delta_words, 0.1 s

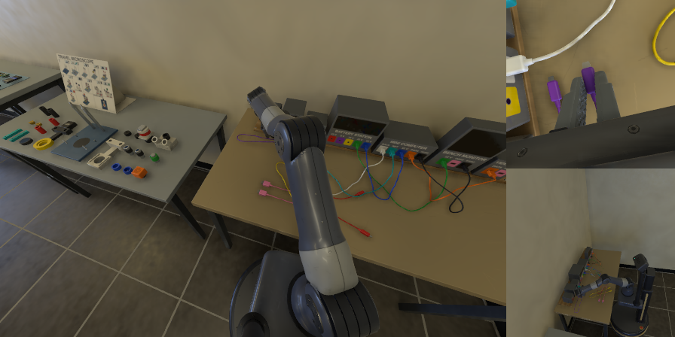R 128 540 575, 49 86 -13, -25 0 -97, 13. Base. Camera 592, 0 79 61, 100 0 0

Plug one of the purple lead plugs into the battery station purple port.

R up 1 near 1 close 13 B500500500
